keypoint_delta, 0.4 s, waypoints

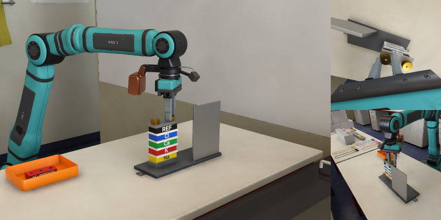R 14 354 1297, 0 100 0, -30 0 -96, 26. Camera 521, 0 25 97, 100 0 0

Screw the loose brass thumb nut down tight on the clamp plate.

R501500500493500476506501525
